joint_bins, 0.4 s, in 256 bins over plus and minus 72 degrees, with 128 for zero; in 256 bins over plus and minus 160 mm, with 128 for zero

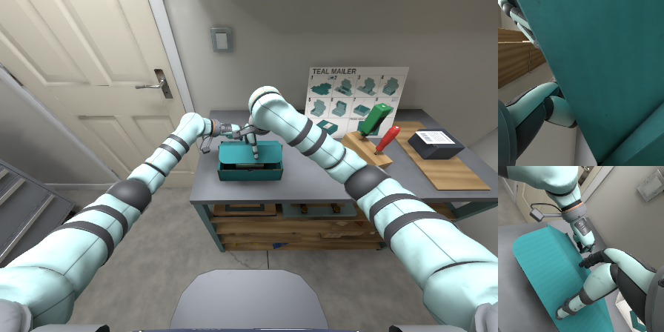R joints 64 21 -40 97 79 -121 87, 514 -8 155, -11 -3 -99, 95 28 -12, 81, tips 12 -10 103, 17 80 106, 3 89 105. L joints 56 21 -27 56 104 -60 -66, 648 39 79, 44 -32 -84, -5 93 -38, 0, tips 11 -36 104, 19 -42 105, 3 -42 105. Torso joints 283. Base. Head 0 46. Camera 118 1 546, 63 0 -78, 0 -100 0

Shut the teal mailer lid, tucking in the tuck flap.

118 132 125 145 105 140 126 223 128 136 129 129 133 127 128 122 128 128 128 128 128 128 128 128 0 128 128 128 128 128 128 128 128 128 128 128 128 128 128 128
